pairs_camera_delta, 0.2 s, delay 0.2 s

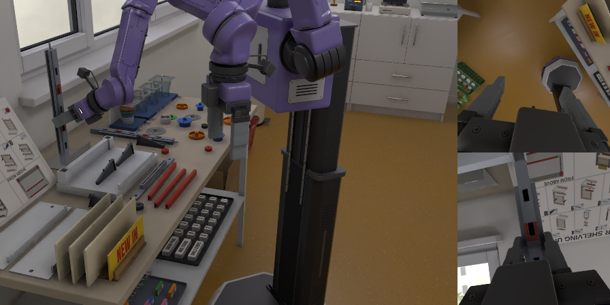R -473 -94 1449, -85 33 41, -28 38 -88, 36. L -5 -20 956, -3 91 41, -41 -39 83, 94. Base. Camera 1521, 3 -91 -41

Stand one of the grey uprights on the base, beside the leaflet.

R: position x=-5 y=+8 z=+7 rotation rx=+0.3 ry=-0.7 rz=+1.6 grip=-10 | L: position x=+1 y=+0 z=+0 | base forward=+0 left=+0 turn_left=+0.0
